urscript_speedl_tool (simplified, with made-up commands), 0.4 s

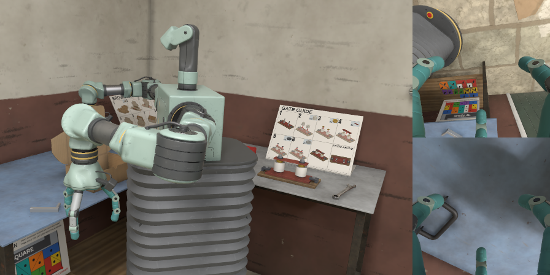R -513 502 1725, 0 100 0, -32 1 -95, 114, tips 0 -66 147, 56 32 147, -56 33 147. L -262 441 839, 1 100 0, -9 0 -100, 114, tips 0 65 147, 57 -32 147, -56 -32 147. Base. Camera 590, 1 25 97, 100 -6 0

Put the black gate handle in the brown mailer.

right: speedl(in_tool([-0.026, -0.016, 0.010, 0.00, 0.00, -0.87]), a=5)
right: rq_move(103)
right: set_thumb([0.000, 0.021, 0.000])
right: set_index([-0.031, -0.019, -0.001])
right: set_middle([0.030, -0.017, -0.001])
left: speedl(in_tool([0.000, 0.000, 0.000, 0.00, 0.00, 0.00]), a=5)
left: rq_move(104)
left: set_thumb([0.000, -0.023, 0.000])
left: set_index([-0.033, 0.017, 0.000])
left: set_middle([0.033, 0.018, 0.000])
set_base([0.000, 0.000, 0.000])
